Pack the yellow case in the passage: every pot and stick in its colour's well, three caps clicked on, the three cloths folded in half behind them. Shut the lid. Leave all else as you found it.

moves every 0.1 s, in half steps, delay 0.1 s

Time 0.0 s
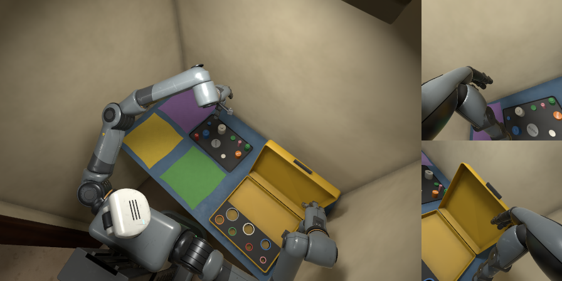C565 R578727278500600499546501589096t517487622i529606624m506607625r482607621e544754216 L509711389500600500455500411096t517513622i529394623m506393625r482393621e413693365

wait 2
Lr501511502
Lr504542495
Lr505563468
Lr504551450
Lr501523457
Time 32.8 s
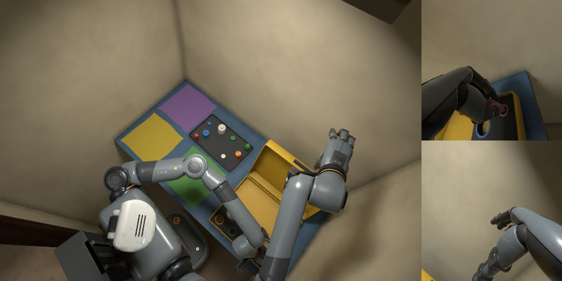C565 R586673323525588540547453575096t517487622i529606623m506607625r482607621e520677215 L555794246507600499406507532008t516467624i524443625m506442625r486457556e483724328

L499502502
L499504502
L500508500
L500512500
L500516500
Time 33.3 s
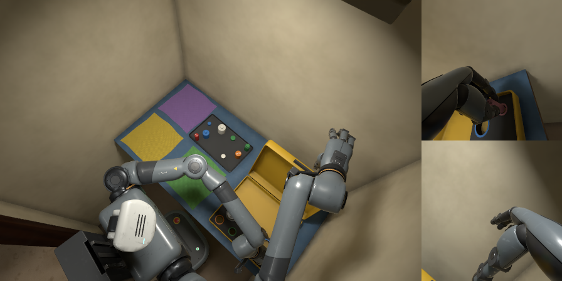C565 R586673323525588540547453575096t517487622i529606623m506607625r482607621e520677215 L555795246507600499406507532008t516467624i524443625m506442625r486457556e483724328

L500516500
L500514500
L499512502
L499510502
L500506500
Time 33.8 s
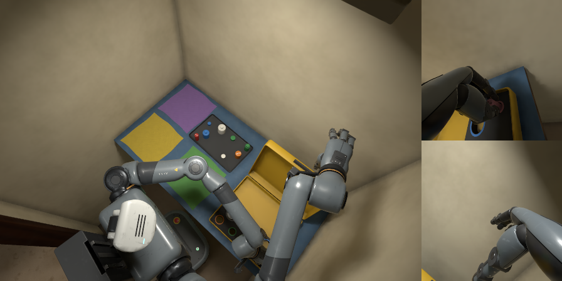C565 R586673323525588540547453575096t517487622i529606623m506607625r482607621e520677215 L555799246507600499406507532008t516467624i524443625m506442625r486457556e483726327

L500504500
hold
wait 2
Lt501493499i500504499m500503499
Lt500501500i500501500m500501500
Li500499500m500499500
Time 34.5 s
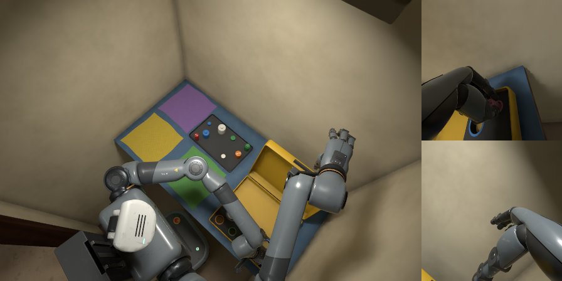C565 R586673323525588540547453575096t517487622i529606623m506607625r482607621e520677215 L555800246507600499406507532009t516468624i524442625m506442625r486457556e483726327

Lt500501500i500498500m500498500
Lt500501500i500497500m500497500
Lt500502500i500497500m500497500
Lt501507500i501491500m500492500r500502504
Lt501505500r500503506
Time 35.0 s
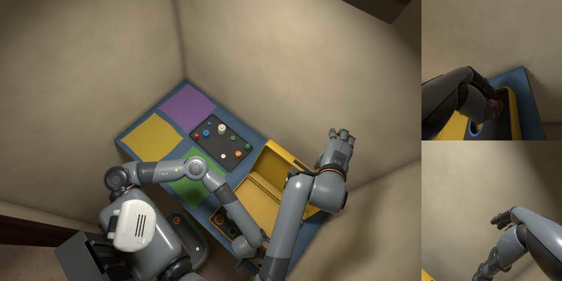C565 R586673323525588540547453575096t517487622i529606623m506607625r482607621e520677215 L555800246507600499406507532014t516470624i525439625m506438625r486457556e483726327

Lr500502507
Lr500501506
Lr500500504
Lr500500503
hold
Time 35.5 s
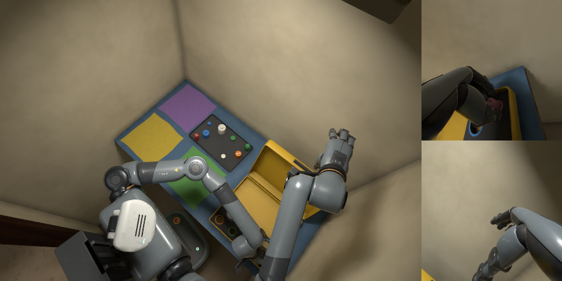C565 R586673323525588540547453575096t517487622i529606623m506607625r482607621e520677215 L555800246507600499406507532027t517475624i525431625m506431625r487460565e483726327

hold
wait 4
L500496500
L500490500
L500480500
L500470500
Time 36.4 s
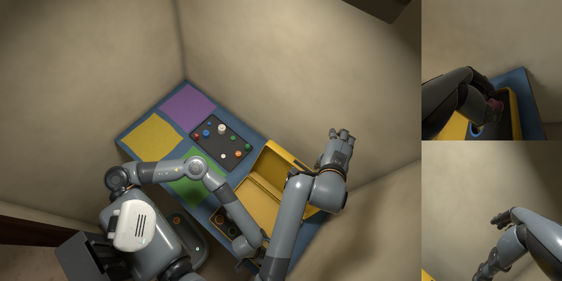C565 R586673323525588540547453575096t517487622i529606623m506607625r482607621e520677215 L555798246507600499406507532027t517475624i525431625m506431625r487460567e483726327

L499464502
L499462502
L500468500
L500478500e500480497
L500486500e498482499
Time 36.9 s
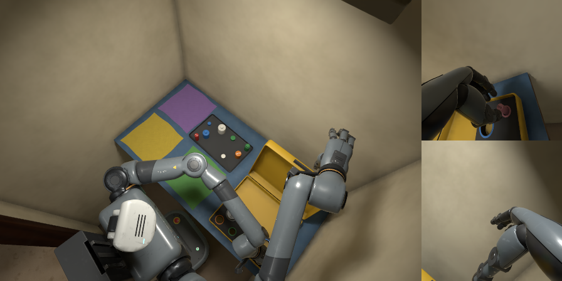C565 R586673323525588540547453575096t517487622i529606623m506607625r482607621e520677215 L555789246507600499406507532027t517475624i525431625m506431625r487460567e482720328

Le500490497
hold
hold
hold
L496500507500498500500t500504500i500496500m500496500
L490498518t500509500i501492500m500491500
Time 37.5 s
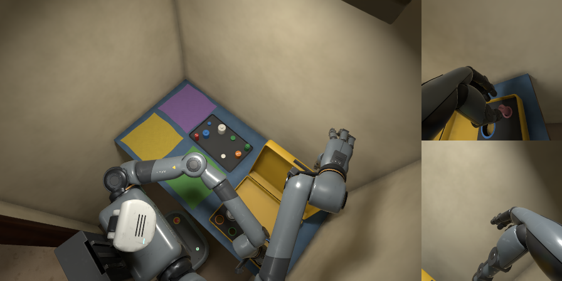C565 R586673323525588540547453575096t517487622i529606623m506607625r482607621e520677215 L555788246507600499406507532027t517475624i525431625m506431625r487460567e482719328

L482498530500496500500
L477498541500494500500
L471498554500492500500
L465496565500490500500
L459496573500488503500
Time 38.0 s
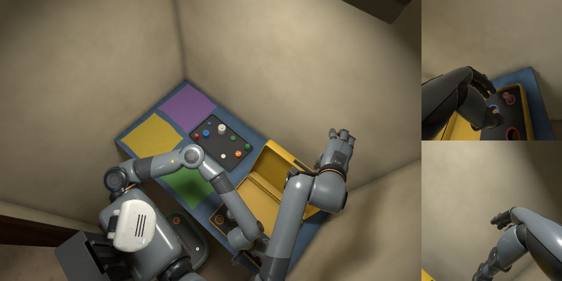C565 R586673323525588540547453575096t517487622i529606623m506607625r482607621e520677215 L549788257508600499404508527044t517484624i526423625m506423625r487460567e479714340

L457496576500488503500
L457496579500488503500
L457496579500488503500
L455496578500488503500
L455498578502486501500
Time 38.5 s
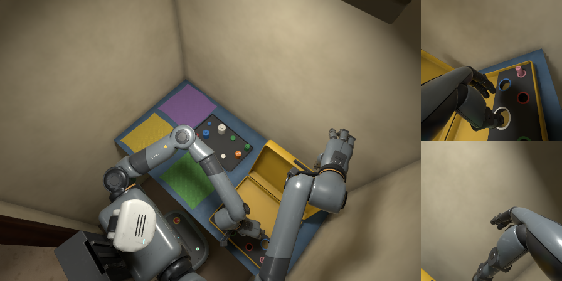C565 R586673323525588540547453575096t517487622i529606623m506607625r482607621e520677215 L539787275507600499402507517044t516484624i526423625m506422625r487460567e471709354

L457498579502486501500
L460496579500488503500
L463496579500488503500
L466498582500486503500
L470500583500486503500
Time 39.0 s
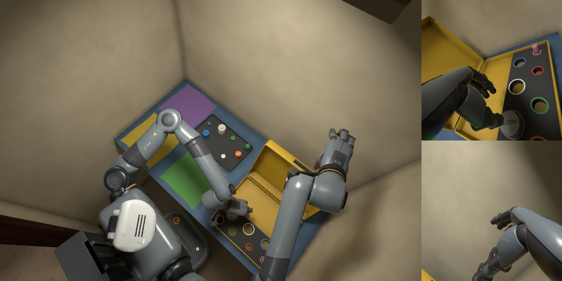C565 R586673323525588540547453575096t517487622i529606623m506607625r482607621e520677215 L526786299506600500400506504044t517484624i526423625m506422625r487460567e454704371

L474498584500486503500
L479498585500484503500
L483500586500482503500
L490502587500478503500
L497502588500474503500
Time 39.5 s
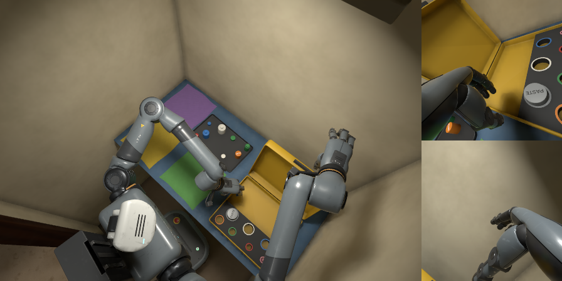C565 R586673323525588540547453575096t517487622i529606623m506607625r482607621e520677215 L521786319505600500401505491044t517484624i526423625m506422625r487460567e440704379

L506504587500474503500
L513504588500474503500
L520504587500472503500
L525504586500472503500
L529506582500472500500
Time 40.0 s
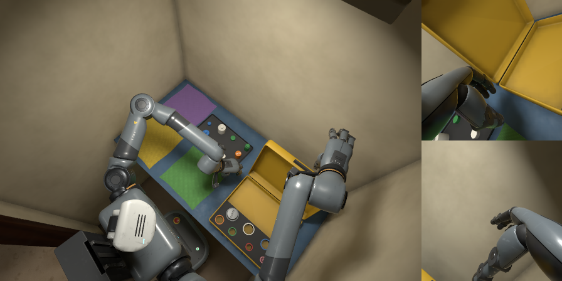C565 R586673323525588540547453575096t517487622i529606623m506607625r482607621e520677215 L522786343502600500406502467044t517484624i526423625m506422625r487460567e431705383

L531506583500472500500
L529506579500474503500
L529506573500476503500e517504496
L524504564502480501500
L519502551500484500500
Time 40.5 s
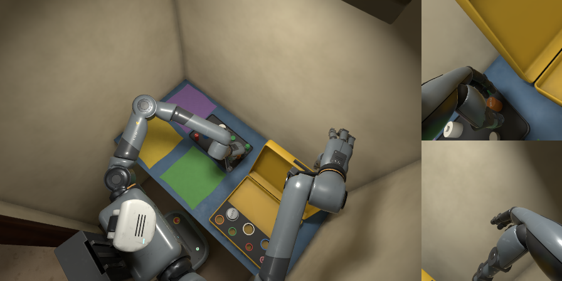C565 R586673323525588540547453575096t517487622i529606623m506607625r482607621e520677215 L530788365500600500417500445044t517484624i526423625m506422625r487460567e433708384

L514502536500488500500
L509502524500492500500
hold
L500500503
hold
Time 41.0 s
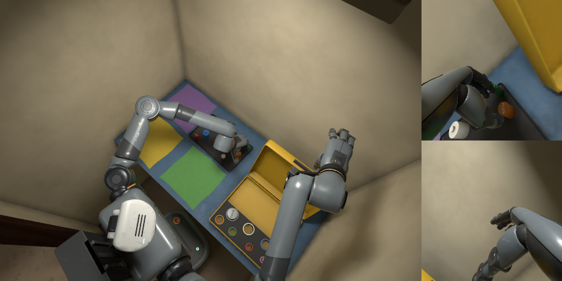C565 R586673323525588540547453575096t517487622i529606623m506607625r482607621e520677215 L533789373500600500422500437044t517484624i526423625m506422625r487460567e434709383

hold
L500504500
L500510500
L501520498
L503526500
L501530498
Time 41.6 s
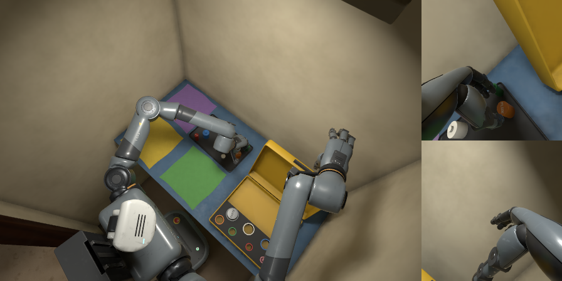C565 R586673323525588540547453575096t517487622i529606623m506607625r482607621e520677215 L534792373500600500422500437044t517484624i526423625m506422625r487460567e436711383

L501532498
L500532500
L500530500
L500522500
L500514500
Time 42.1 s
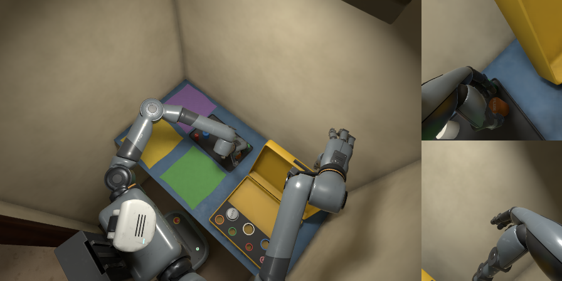C565 R586673323525588540547453575096t517487622i529606623m506607625r482607621e520677215 L534800373500600500422500437044t517484624i526423625m506422625r487460567e438714383

L498506499
L498502499
hold
hold
Lt500492500i499506500m500506500
hold
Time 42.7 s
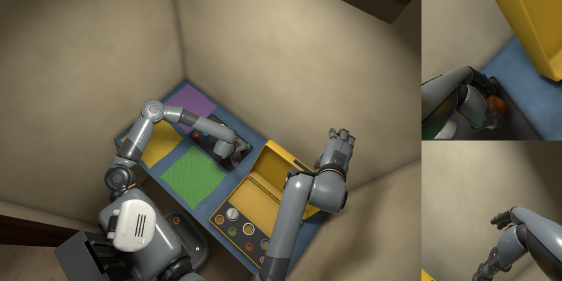C565 R586673323525588540547453575096t517487622i529606623m506607625r482607621e520677215 L534801373500600500422500437041t517482624i526425625m506424625r487460567e438715383

Li499506500m500506500
Lt500494500i499506500m500506500
Lt500495500i499506500m500506500
Lt500495500i499507500m500506500
Lt501496499i500503499m500502499
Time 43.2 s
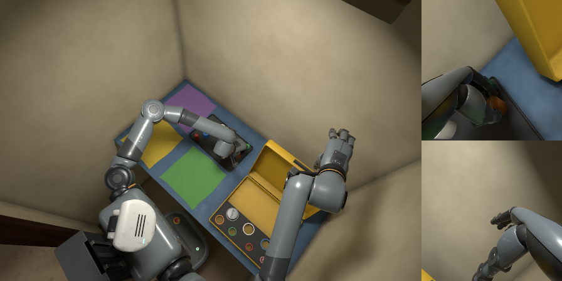C565 R586673323525588540547453575096t517487622i529606623m506607625r482607621e520677215 L534801373500600500422500437026t516475625i525433626m506432626r487460567e438715383

Lt501489497i500505498m500504498r500500498
Lt502483495i499507498m500506497r500500497
Lt502483495i499508498m500507497
Lt502483495i499510497m500509497r500500497
Lr500500497
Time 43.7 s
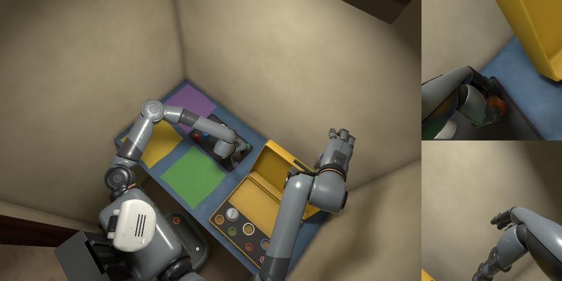C565 R586673323525588540547453575096t517487622i529606623m506607625r482607621e520677215 L534801373500600500422500437024t517473624i525433625m506432625r487460563e438715383

Lr500500497
Li499509498m500508497r500500497
hold
L500494500t501483496r500499497
L500486500
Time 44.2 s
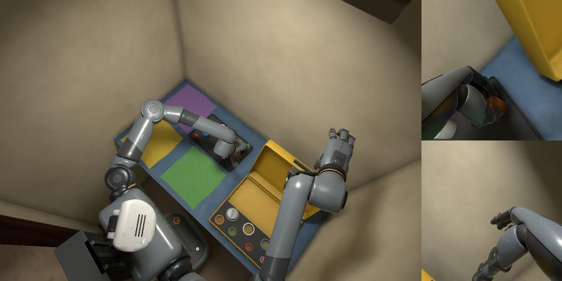C565 R586673323525588540547453575096t517487622i529606623m506607625r482607621e520677215 L534801373500600500422500437024t517473624i525433625m506433625r487459559e438714383

L500474500
L499462502r500499499
L497446497
L498434490
L494438479500504500500
